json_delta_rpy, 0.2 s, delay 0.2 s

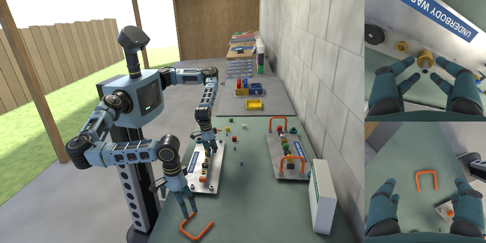R 459 -417 1019, 0 1 -100, -91 42 0, 112, tips 18 -65 131, 19 65 131, -19 65 131, -19 -65 131. L 410 41 934, 8 6 -100, -61 79 0, 39, tips 18 27 131, 19 -28 131, -19 -18 129, -19 18 129. Base. Camera 797 -918 1607, -44 79 -43, 89 43 -12

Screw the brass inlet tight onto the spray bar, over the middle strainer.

{"left": {"position": {"x": -6.4, "y": 1.5, "z": -0.1}, "rotation": {"roll": 0.1, "pitch": 0.1, "yaw": 23.1}, "middle": {"middle_x": 0.0, "middle_y": -1.4, "middle_z": 1.0}}}
